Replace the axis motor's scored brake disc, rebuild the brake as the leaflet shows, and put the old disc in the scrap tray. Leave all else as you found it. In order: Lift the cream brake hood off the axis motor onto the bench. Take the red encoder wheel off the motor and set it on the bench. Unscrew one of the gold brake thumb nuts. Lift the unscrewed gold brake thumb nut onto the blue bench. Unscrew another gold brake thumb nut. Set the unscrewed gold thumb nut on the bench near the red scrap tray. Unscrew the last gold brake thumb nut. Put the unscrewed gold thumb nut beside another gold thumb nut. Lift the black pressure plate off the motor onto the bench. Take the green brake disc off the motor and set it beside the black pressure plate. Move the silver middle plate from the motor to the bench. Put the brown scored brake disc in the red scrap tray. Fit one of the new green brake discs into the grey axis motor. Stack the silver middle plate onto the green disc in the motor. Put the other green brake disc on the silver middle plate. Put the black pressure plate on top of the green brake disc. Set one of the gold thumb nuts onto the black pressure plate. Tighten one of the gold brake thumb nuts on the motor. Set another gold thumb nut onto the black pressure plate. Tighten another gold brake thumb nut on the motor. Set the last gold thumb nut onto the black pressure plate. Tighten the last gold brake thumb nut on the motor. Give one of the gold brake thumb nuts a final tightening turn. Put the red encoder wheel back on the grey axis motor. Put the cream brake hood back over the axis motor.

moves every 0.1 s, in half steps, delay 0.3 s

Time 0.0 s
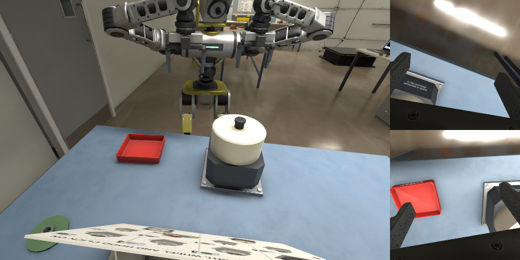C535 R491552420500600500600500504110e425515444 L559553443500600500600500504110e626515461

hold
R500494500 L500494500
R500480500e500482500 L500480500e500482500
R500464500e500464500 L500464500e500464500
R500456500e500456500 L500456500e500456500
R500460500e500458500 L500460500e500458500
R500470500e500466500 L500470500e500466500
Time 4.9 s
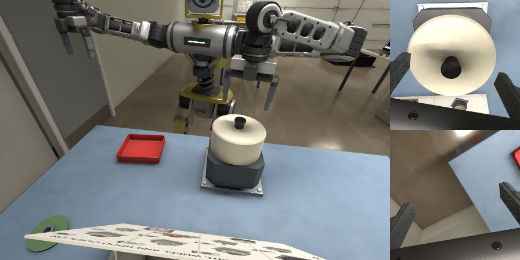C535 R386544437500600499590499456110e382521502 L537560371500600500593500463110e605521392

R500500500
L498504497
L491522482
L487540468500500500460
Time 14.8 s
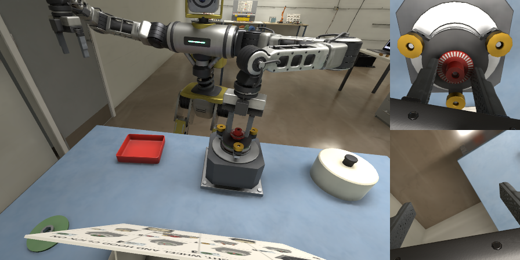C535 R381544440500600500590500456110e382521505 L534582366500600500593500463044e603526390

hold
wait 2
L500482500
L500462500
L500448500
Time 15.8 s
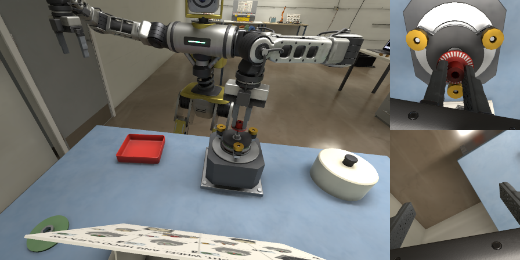C535 R381544440500600500590500456110e382521505 L534574366500600500593500463020e603524390

hold
L532502513500522500500
L567502526498544501500
L591502537498558501500
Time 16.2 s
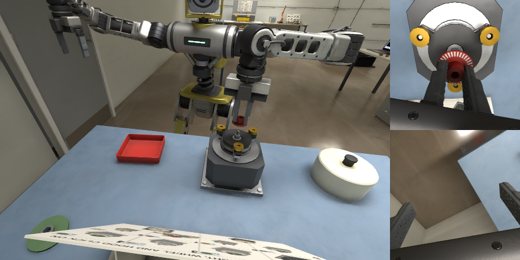C535 R381544440500600500590500456110e382521505 L535571366500600500593500463020e602523390

L598504541498564501500
L600508540498568501500
L600514540497568499500
L594530539499570498500
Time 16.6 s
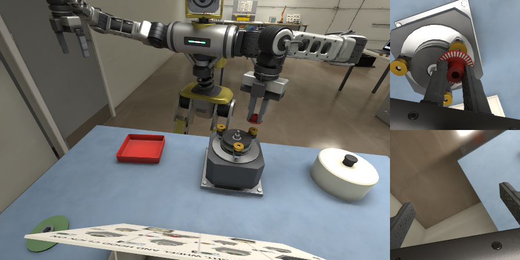C535 R381544440500600500590500456110e382521505 L547571371499600499579500439020e613526399

L585548535500570500500e537530605
L572570530498570501500e527526597
L558584524498570501500e516522580
L546594520498570501500
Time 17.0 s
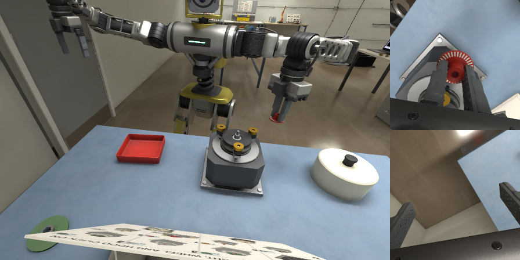C535 R381544440500600500590500456110e382521505 L568575379498600498539499408020e627531422

L536600515498568501500
L530604514498562501500
L524602511499554503500
L513588506498534501500e497498485
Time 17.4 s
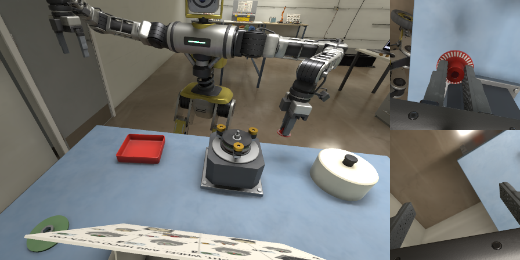C535 R381544440500600499590500456110e382521505 L582593384495600499487499401020e632536439

L506570501500514500500e498504478
L502550499500504500500
L500536500
L498520501
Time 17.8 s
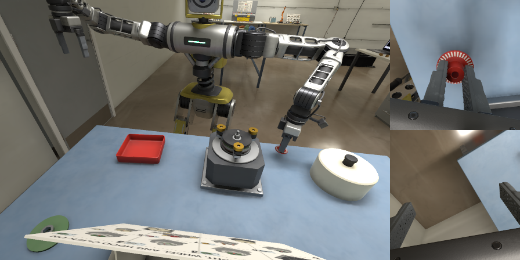C535 R381544440500600500590500456110e382521505 L587616387494600501451498413020e632534439

L500506500
L500502500500500500500
hold
L500502500500500500524
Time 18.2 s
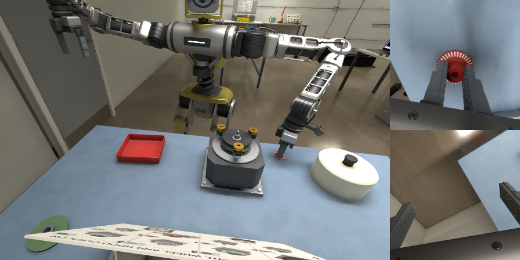C535 R381544440500600500590500456110e382521505 L587623387494600501450498414020e631534435

hold
L500502500
hold
hold
hold
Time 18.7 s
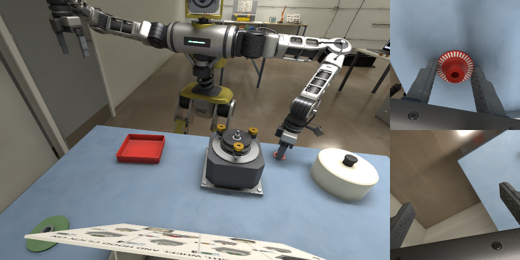C535 R381544440500600500590500456110e382521505 L587623387495600501450498414044e631534435

L500466500
L500430500500502500500
L496408498500508500500
L491398494500518500500e502506522
L481398486500536500500e498506494
L470400479499554498500e497504469
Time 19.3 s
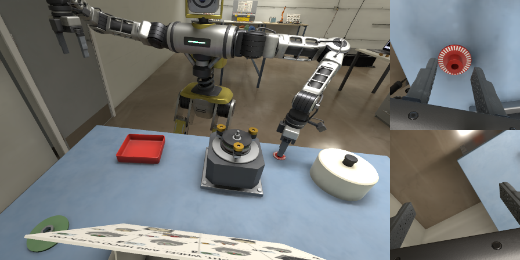C535 R381544440500600500590500456110e382521505 L587616387495600501449498414044e632534439

L459404474501562497500
L453410468501564497500
L444420462499564498500
L434432457499564498500
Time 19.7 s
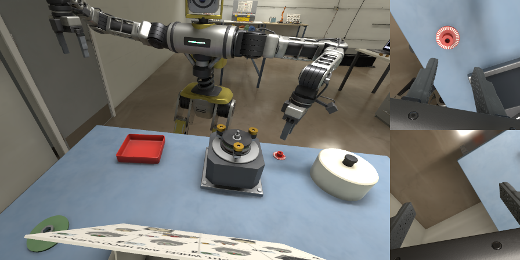C535 R381544440500600500590500456110e382521505 L584597384495600501434498425044e632535438

L424452449499564498500
L415472443497564499500
L411486441498562501500
L411494441498560501500
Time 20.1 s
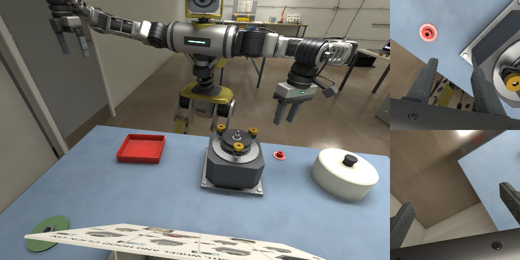C535 R381544440500600500590500456110e382521505 L571576376498600502405499470044e627531421

L413498440497560499500
L413502440496560500500e425482429
L418514443497556502500
L429528453497550502500
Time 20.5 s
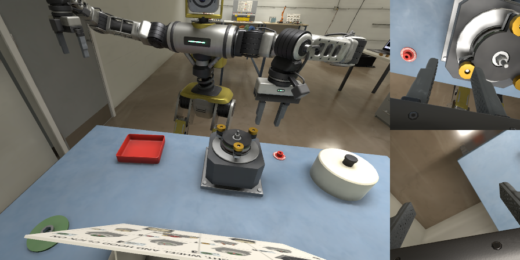C535 R381544440500600500590500456110e382521505 L554572365499600502401499511044e614526400

L458542472498530501500
L488548489
L501546497
L503538501
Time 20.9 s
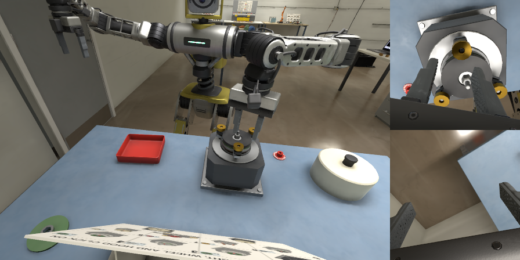C535 R381544440500600500590500456110e382521505 L534575352500600501417499556044e598524386

L500520500
L500506500
hold
hold
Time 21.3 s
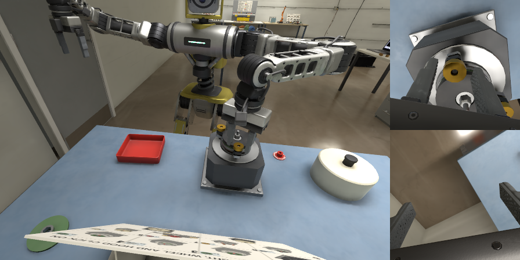C535 R381544440500600500590500456110e382521505 L532584351499600501420499560044e596528385

L503500501
hold
hold
L500500500500500500475
hold
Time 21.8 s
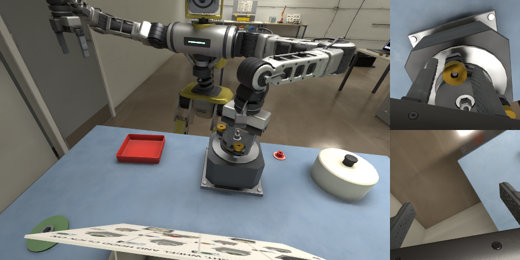C535 R381544440500600500590500456110e382521505 L532585351499600501420499559044e596528385

hold
hold
hold
hold
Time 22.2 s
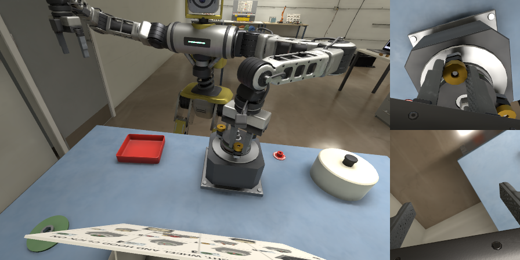C535 R381544440500600500590500456110e382521505 L532585351499600501420499559029e596528385

L502500499499452498500
L502500499499402498500e500494500
L502500499500380500500
L502500499502378499500
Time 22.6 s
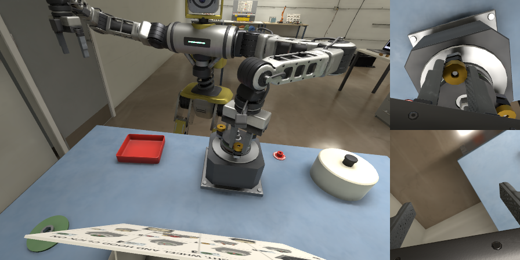C535 R381544440500600500590500456110e382521505 L532585351499600501420499559029e596528385

L502500499502378499500e501494502
L502500499500380500500
L502500499500380500500
L502500499500380500500
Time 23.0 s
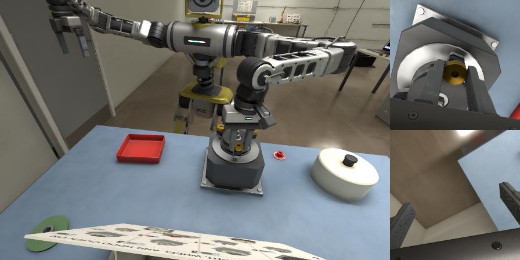C535 R381544440500600500590500456110e382520505 L532585351500600500401500484028e596528385

L502500499502380499500e500494500
L502500499502380499500
L502500499500380500500
L502500499501380502500
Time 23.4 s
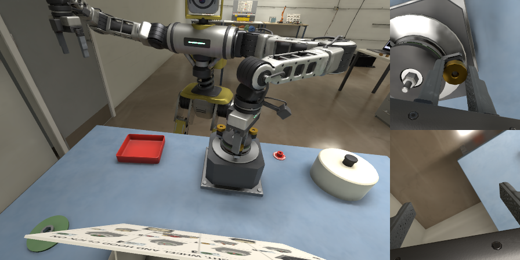C535 R381544440500600500590500456110e382521505 L532585351500600500451500413028e596528385

L502500499503380501500e501492502
L502500499502382499500
L502500499502382499500
L502500499500380500500
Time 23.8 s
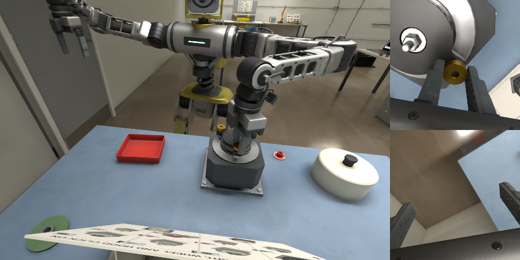C535 R381544440500600500590500456110e382521505 L532585351500600500538500408028e596527385

L502500499500380500500
L502500499501380502500e500496500
L502500499501380502500
L502500499500380500500
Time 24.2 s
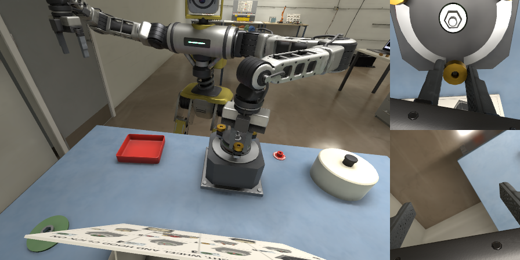C535 R381544440500600500590500456110e382521505 L532585351500600500592500461028e596526385

L502500499500380500500e501494502
L502498499500380500500
L502498499502380499500
L502498499500390500514
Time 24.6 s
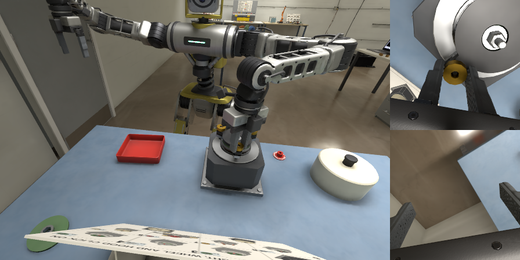C535 R381544440500600500590500456110e382521505 L532585351500600500582500557028e596526385

L502500499500430500511
hold
hold
L498498501500508500500
